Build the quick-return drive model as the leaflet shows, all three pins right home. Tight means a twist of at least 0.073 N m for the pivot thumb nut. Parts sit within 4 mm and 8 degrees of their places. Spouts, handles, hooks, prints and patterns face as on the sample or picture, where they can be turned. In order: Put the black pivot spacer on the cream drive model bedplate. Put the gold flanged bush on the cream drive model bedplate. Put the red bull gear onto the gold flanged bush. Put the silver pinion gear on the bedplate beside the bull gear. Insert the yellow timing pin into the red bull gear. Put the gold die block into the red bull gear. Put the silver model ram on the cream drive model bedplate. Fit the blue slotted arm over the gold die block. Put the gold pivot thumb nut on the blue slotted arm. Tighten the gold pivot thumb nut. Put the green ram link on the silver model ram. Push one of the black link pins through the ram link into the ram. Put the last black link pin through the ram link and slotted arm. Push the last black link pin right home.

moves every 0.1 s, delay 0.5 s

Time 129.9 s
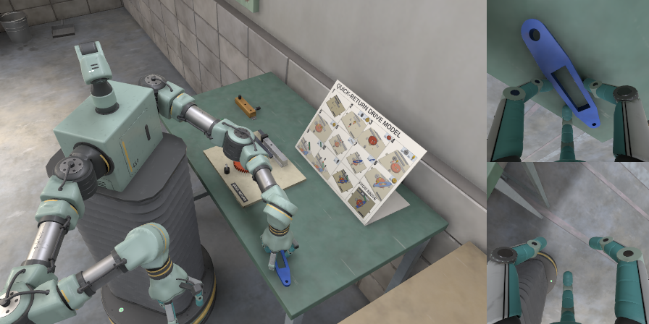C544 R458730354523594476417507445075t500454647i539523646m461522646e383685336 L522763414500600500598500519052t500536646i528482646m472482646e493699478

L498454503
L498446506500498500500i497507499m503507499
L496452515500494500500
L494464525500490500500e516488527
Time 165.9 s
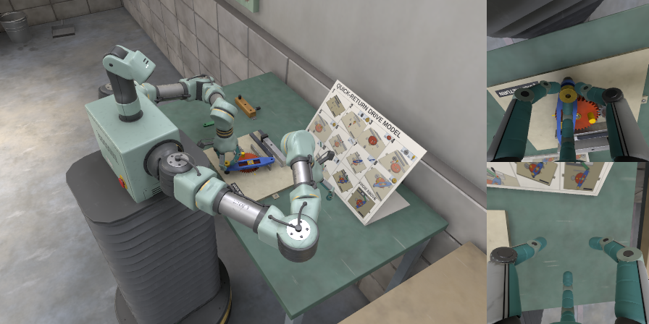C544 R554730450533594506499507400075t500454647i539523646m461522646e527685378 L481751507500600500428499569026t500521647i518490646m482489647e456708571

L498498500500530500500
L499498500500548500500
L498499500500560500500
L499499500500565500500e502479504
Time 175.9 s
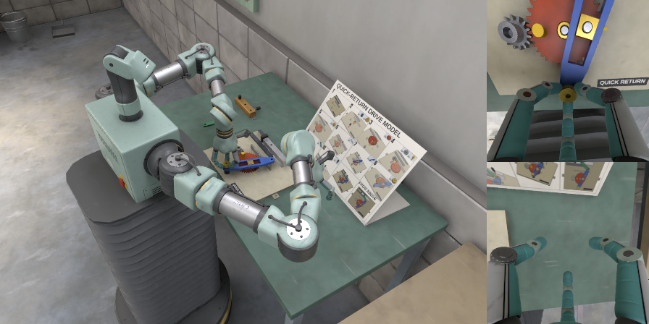C544 R554730450533594506499507400075t500454647i539523646m461522646e527685378 L481751508500600501576501436023t500519647i517491646m483490647e459675571

L498499500499566500500t500494498i493505497m507505496
L498498500500562501500t500495498i495505497m506504497
L498498500500544500500t500494498i495507497m509503496
Li495511496m511500496
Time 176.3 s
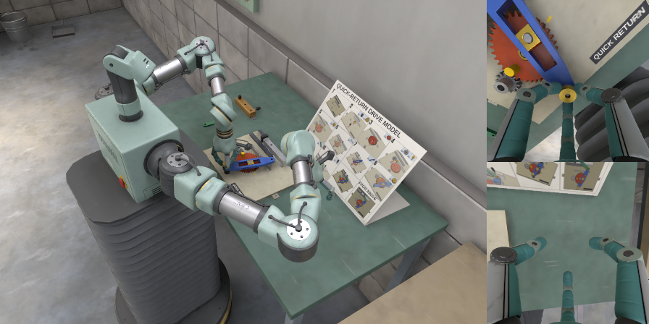C544 R554730450533594506499507400075t500454647i539523646m461522646e527685378 L481751508499600501506501400023t500519647i517490646m483490647e460668569

L499499500500507500500t500493497i495512496m513499496
Li495513496m513498496
hold
L499498500500504500500t500492497i494514495m515498495
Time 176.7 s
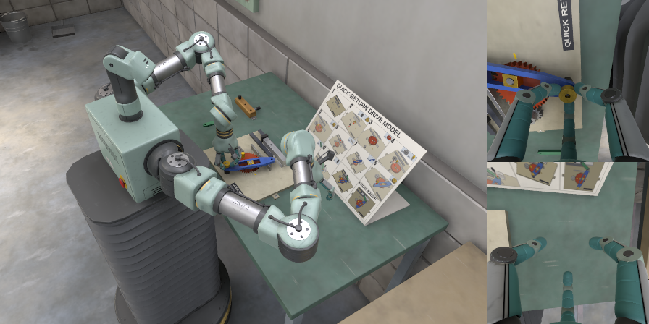C544 R554730450533594506499507400075t500454647i539523646m461522646e527685378 L481751507500600500440500420024t500520647i516488647m481492647e460662567

L499498500500520500500t500488494i489517491m520501491
L498498500500538500500t500487494i489518491m522501491
L498498500500551500500i489519491m522500491
L499498500500553500500i491521491m523498491
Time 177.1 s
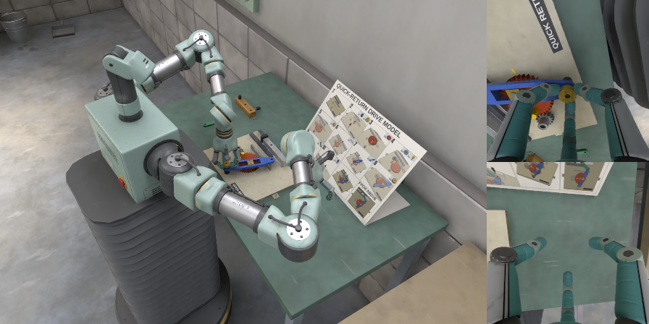C544 R554730450533594506499507400075t500454647i539523646m461522646e527685378 L481751507500600501420500440023t500519647i515487646m481494647e460661566

L499498499500539500500i492523491m522494492
hold
Lt499487494m520490493
hold
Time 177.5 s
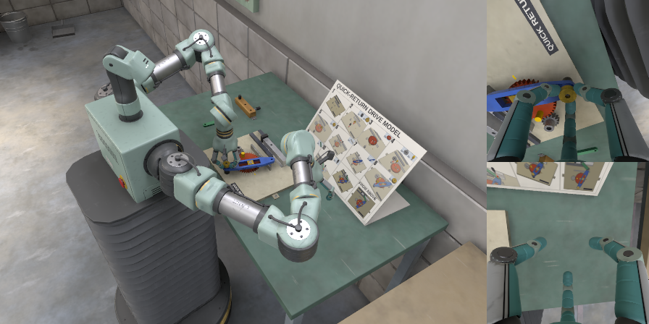C544 R554730450533594506499507400075t500454647i539523646m461522646e527685378 L481751507499600501410500457022t500519646i514487646m481495646e460660566

hold
Lt500493497i496514496m510495497
Lt500501500i500501500m500500501
Lt500502500i502500500m499499500
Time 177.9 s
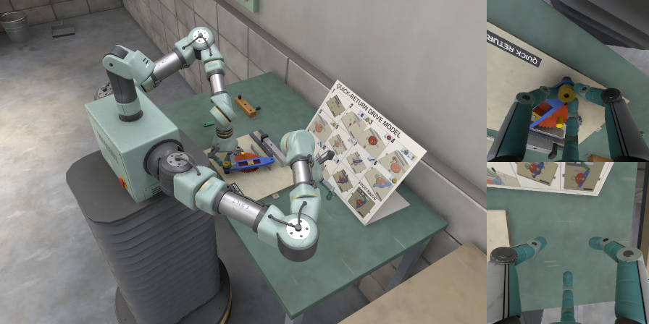C544 R554730450533594506499507400075t500454647i539523646m461522646e527685378 L480751508500600501400500504021t500518646i512482646m483501645e460657564

Lt500503500i504500500m498497500
Lt500503499i505499500m498496499
Lt500505500i506500501m496493500
Lt500504500i506503501m497490501
Li506505501m497489502
